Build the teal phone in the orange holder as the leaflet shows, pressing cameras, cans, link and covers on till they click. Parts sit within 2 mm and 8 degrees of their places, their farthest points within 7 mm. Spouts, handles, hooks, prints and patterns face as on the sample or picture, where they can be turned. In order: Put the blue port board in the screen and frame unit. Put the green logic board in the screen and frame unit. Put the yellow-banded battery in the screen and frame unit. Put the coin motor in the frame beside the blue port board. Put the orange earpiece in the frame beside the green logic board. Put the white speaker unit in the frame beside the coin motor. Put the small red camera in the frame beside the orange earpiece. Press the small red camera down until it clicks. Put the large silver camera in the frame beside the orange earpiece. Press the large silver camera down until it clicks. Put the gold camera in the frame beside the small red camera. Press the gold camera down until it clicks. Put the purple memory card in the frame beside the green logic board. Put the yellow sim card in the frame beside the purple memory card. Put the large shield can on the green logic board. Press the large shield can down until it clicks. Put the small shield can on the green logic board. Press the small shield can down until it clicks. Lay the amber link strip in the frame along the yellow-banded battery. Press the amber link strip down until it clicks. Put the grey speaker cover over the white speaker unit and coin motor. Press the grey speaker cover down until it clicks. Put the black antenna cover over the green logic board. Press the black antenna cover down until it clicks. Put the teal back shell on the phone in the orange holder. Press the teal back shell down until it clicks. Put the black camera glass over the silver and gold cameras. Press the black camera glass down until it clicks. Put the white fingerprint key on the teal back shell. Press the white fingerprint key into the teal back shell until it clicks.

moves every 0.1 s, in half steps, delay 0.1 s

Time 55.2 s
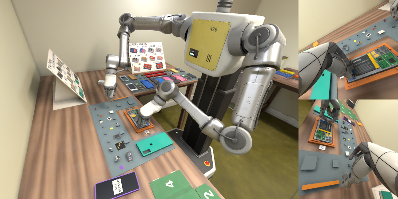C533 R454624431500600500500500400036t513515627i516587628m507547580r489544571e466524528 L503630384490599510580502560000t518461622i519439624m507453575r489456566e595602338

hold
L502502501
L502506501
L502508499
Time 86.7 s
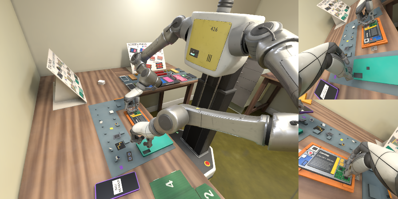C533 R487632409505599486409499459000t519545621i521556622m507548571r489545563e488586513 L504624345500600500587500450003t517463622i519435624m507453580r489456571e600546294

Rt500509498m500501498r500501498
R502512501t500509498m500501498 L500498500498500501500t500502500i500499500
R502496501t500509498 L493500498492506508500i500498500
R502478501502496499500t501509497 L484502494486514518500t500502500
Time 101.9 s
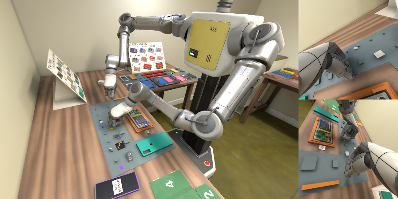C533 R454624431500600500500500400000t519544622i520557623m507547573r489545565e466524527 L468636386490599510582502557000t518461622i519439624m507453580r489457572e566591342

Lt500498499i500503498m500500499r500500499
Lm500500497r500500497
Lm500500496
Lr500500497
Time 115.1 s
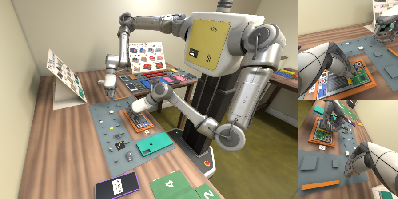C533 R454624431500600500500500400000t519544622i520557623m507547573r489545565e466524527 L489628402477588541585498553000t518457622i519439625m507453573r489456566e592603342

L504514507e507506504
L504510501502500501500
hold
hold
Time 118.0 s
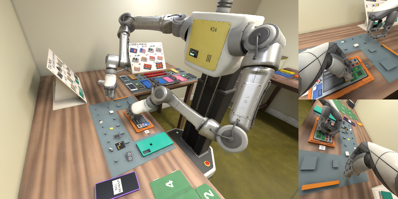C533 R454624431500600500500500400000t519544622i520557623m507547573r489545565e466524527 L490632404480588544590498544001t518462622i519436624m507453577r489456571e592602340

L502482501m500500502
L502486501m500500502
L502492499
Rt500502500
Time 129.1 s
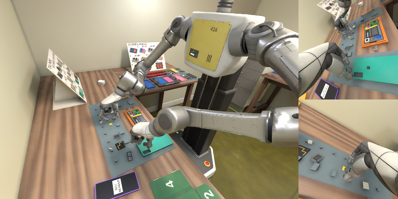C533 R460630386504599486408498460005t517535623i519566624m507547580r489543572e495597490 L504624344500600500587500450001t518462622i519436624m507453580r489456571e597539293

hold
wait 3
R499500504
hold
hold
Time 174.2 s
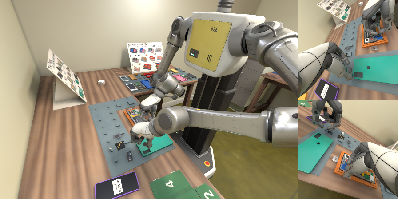C533 R510629388501600491408497460000t518541623i519561625m507547573r489545566e526613484 L504624344500600500587500450001t518462622i519436624m507453580r489456571e597539293

hold
hold
R499498504
hold
hold
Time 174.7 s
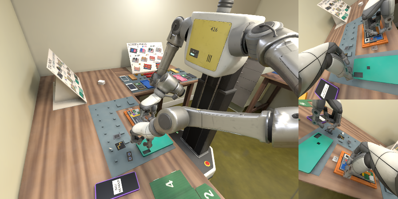C533 R510629388501600491408497460000t518541623i519561625m507547573r489545566e526613484 L504624344500600500587500450001t518462622i519436624m507453580r489456571e597539293

hold
R500508506488502495500e500502523
R500516508479504493500e508504543
R500516508484502494500
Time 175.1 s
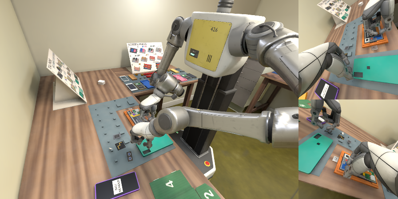C533 R510630388503599486408497461000t518541623i519561625m507547573r489545566e526613486 L504624344500600500587500450001t518462622i519436624m507453580r489456571e597539293

R501508504
R501504502
hold
hold
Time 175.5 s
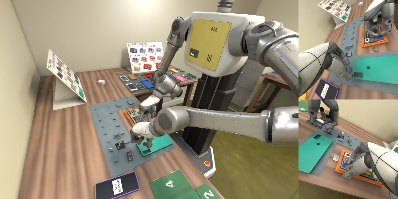C533 R510632388505598481408497461000t518541623i519561625m507547573r489545566e528614491 L504624344500600500587500450001t518462622i519436624m507453580r489456571e597539293

hold
R499498504
hold
R501498504
hold
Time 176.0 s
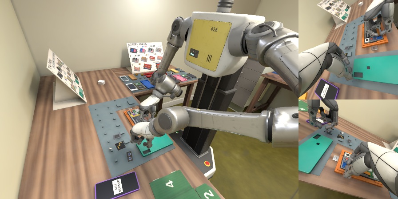C533 R510632389505598481408497461000t518541623i519561625m507547573r489545566e528614491 L504624344500600500587500450001t518462622i519436624m507453580r489456571e597539293

hold
hold
Rt500502499i500498499
Rt500501500i500499500
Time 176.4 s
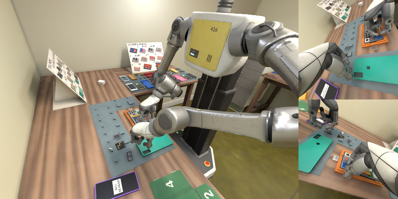C533 R510632389505598481408497461000t518541623i519561625m507547573r489545566e528614491 L504624344500600500587500450001t518462622i519436624m507453580r489456571e597539293

Rt500499500i500501500
hold
Rt500498500i500502500
Rt500498500i500502500
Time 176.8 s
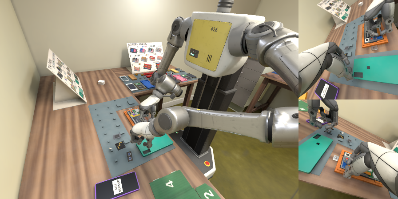C533 R510632389505598481408497461000t518541623i519561625m507547573r489545566e528614491 L504624344500600500587500450001t518462622i519436624m507453580r489456571e597539293

Rt499495500i499504500m500500501r500500501
Rt499497499i499502499m500500504r500499503
Rm500500505r500499504
Rm500500502r500499504
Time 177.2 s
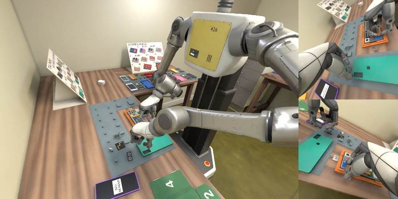C533 R510632389505598481408497461003t517537623i519565624m507547575r489544567e528614491 L504624344500600500587500450001t518462622i519436624m507453580r489456571e597539293

Rm500500502
Rm500500502
R501496502r500500501
R501490502m500501502
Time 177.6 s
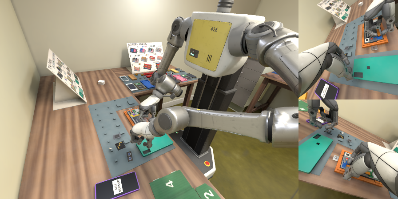C533 R510632389505598481408497461003t517537622i518565624m507546579r489543571e528614491 L504624344500600500587500450001t518462622i519436624m507453580r489456571e597539293

R501484502
R501482502
R501484504
hold
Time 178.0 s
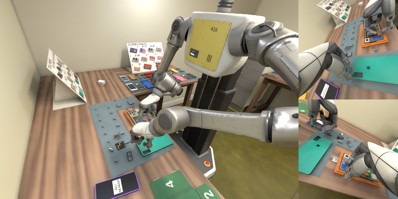C533 R510629389505598481408497461003t517537622i518565624m507547580r489543571e528613490 L504624344500600500587500450001t518462622i519436624m507453580r489456571e597539293

hold
hold
R492502515502500499500t500503500i500496500
R481504530504500499500t501505500i501495500
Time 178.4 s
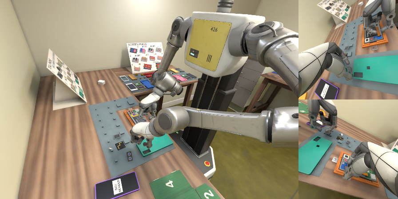C533 R510628389505598481408497461003t517537622i518565624m507547580r489543571e528613490 L504624344500600500587500450001t518462622i519436624m507453580r489456571e597539293

R478506539506500500500i501495500
R478506539506500500500t501505500i501495500e481492528
R480504533506500500500t501505500i501495500
R486502523504500499500t501505500i500496500
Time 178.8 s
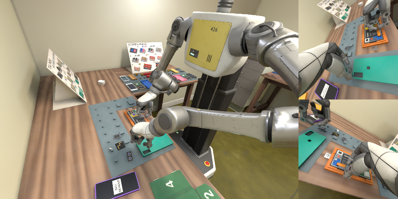C533 R505630397505599486408499461000t518542622i520559624m507547580r489543571e525613495 L504624344500600500587500450001t518462622i519436624m507453580r489456571e597539293

R494504514t500503499i500496498m500500499
R500508506t500503499i500496498m500500497r500500497
R501508502t501504499i501495498m500500496
R501508502r500500497
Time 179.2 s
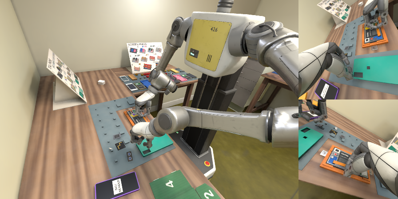C533 R504631399505599487408500461000t519544622i520557624m507547578r489543570e524612498 L504624344500600500587500450001t518462622i519436624m507453580r489456571e597539293

R501510502m500500497r500501497
R501514504t501507497i501494497
R503518503t501511496i502490495m500500497r500500497
R502520501t501511496m500500497r500501497
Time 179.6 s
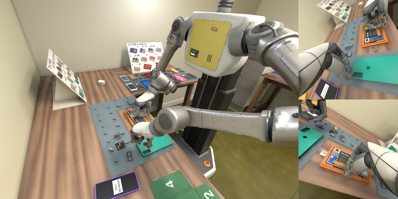C533 R503632399505599486408499461000t519544622i520556623m507547575r489544566e525612499 L504624344500600500587500450001t518462622i519436624m507453580r489456571e597539293

Rt501510497m500500497
Rt501510497m500500497r500501497
Rt501510497m500500497r500501497
Rt501510497m500500497
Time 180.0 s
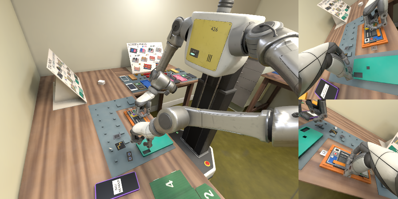C533 R503632399505599486408499461000t519545621i522555622m507548571r489545563e525612499 L504624344500600500587500450001t518462622i519436624m507453580r489456571e597539293

R502514501t501510497m500501498r500501498 L497498503500502500500t500502500i500498500
R502498501t501510497m500501498 L484500511505512496500t499506500i499495500
R501480502502498499500t501510497 L470502519508522492500t499508500i499493500
R499466502500492500500t501510497 L449500527509530489500
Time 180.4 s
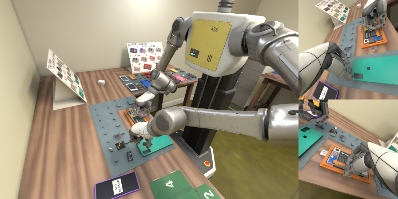C533 R504631399505599487408500461000t519545622i522555623m507548568r489546560e525612499 L502624346501600503584500446007t517465622i519433624m507453580r489456571e594537293

R493462506501484502500t501510497e464486504 L434498533511532489500e381456533
R478470517501472504500t501510496 L424496540511534489500e390502545
R459478530503464503500t501510496 L422498549513536486500
R442488539503460503500t501509496 L421500551515536486500
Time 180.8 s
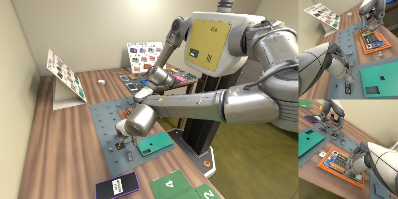C533 R500625401505599489415499448000t519545622i522556624m507549567r489546560e518610500 L489625352511599509569499428013t516470622i518429624m507453580r489456571e572530299

R437496543503460503500t501510496 L423502551515536487500
R435498543501460504500t501508497i500492496r500501499 L435506541513536488500
R436496545501460504500t501502499i499498498 L450510531511534489500
R436498545501460504500m500500502r500499502 L471518516510526491500
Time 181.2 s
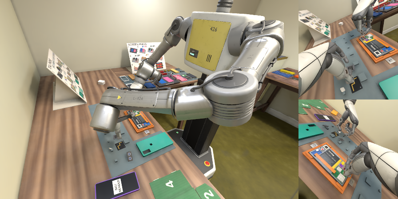C533 R487624409505600493433498426000t519545622i522556624m507549567r489547560e505599515 L474626361524596515548502412013t516470622i518429624m507453580r489456571e552542315

R435498543501460504500t500501499i499498498m500499504r500498504 L490520507507518494500
R437498543503460503500m500499504r500498504 L502514499503510497500
R437498543503460503500m500499503r500499503
R437498543503460503500m500500502
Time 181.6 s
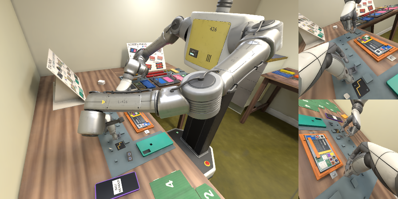C533 R475624417504600496454498411000t519544622i520557623m507548571r489545563e493583530 L471629363529594516537504407013t516470622i518429624m507453580r489456571e543549327

R437498543501460504500
R437498541501460504500r500500501
R440498540501462504500
R453496532503468503500
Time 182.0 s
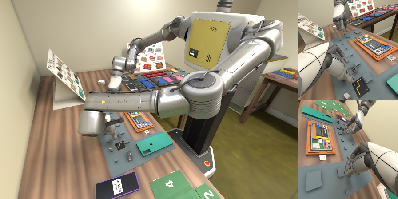C533 R460624427502600499486499401000t519544622i520557623m507548573r489545565e483564537 L471629363529594516537504407013t516470622i518429624m507453580r489456571e543549327

R467496522503476503500
R484496511501486502500i501498499
Rm500500501
hold
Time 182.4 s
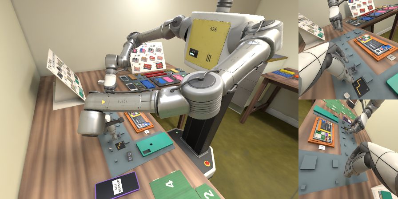C533 R454624431500600499500499400000t519544622i520557623m507548573r489545565e478553538 L471629363529594516537504407013t516470622i518429624m507453580r489456571e543549327

Ri500498499
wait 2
R504500499
R506500498
hold
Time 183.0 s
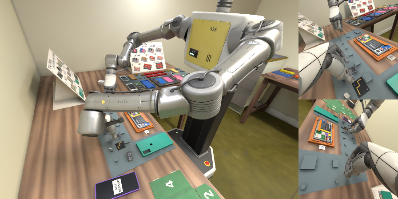C533 R454624431500600499500499400000t519544622i520557624m507548574r489545565e478553538 L471629363529594516537504407013t516470622i518429624m507453580r489456571e543549327

hold
hold
L506508500
L511520501
L513524503
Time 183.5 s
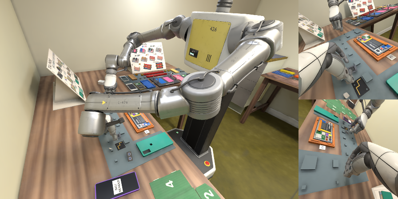C533 R454624431500600499500499400000t519544622i520557624m507548574r489545565e478553538 L472630363529594516537504407013t516470622i518429624m507453580r489456571e543549327

L511518501
Rt500501499 L511514501
R502498499 L508508500
hold
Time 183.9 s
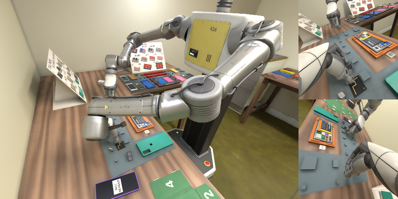C533 R454624431500600499500499400000t519544622i520557624m507548574r489545565e478553538 L473635363529594516537504407013t516470622i518429624m507453580r489456571e544552327

hold
Rt500502499
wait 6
Lt500497500i500503500
Lt501495500i501505500
hold
Lt501495500i501505500
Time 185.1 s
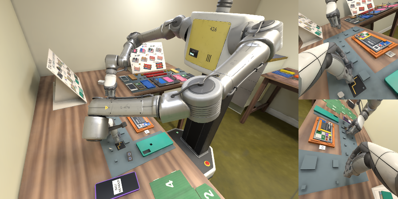C533 R454624431500600499500499400000t519544622i520557623m507548574r489545565e478553538 L474635363529594516537504407010t517468622i518431624m507453580r489456571e544552327

Lt500498499i500502499
Lt500498499i500502499m500500498r500500498
Lt500498500m500500497r500500497
Li500501500
